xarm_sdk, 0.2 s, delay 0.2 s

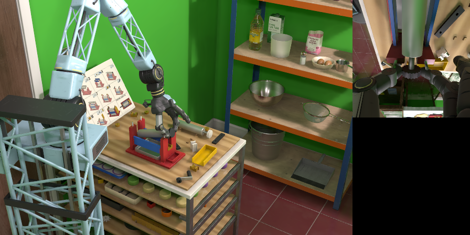R 456 -299 175, -8 -33 -94, 95 -31 3, 35, tips 0 -30 175, 30 95 176, 0 28 178, -30 102 173. Base. Camera -1330 -821 1347, 83 23 -51, 27 -96 0
arm.set_servo_cartesian([455.7, -298.8, 175.5, 178.5, 19.8, 71.7])
arm.set_gripper_position(194)
arm.move_thumb(0.0, -30.1, 175.3)
arm.move_index(30.3, 95.4, 176.3)
arm.move_middle(0.0, 28.0, 177.6)
arm.move_ring(-30.3, 101.9, 173.4)
base.move(0.0, 0.0, 0.0)

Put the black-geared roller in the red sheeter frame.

arm.set_servo_cartesian([453.3, -301.8, 147.4, 178.1, 12.0, 71.4])
arm.set_gripper_position(110)
arm.move_thumb(0.0, -14.1, 170.4)
arm.move_index(30.3, 94.7, 176.5)
arm.move_middle(0.0, 2.4, 168.2)
arm.move_ring(-30.3, 96.4, 175.9)
base.move(0.1, 0.0, 0.0)
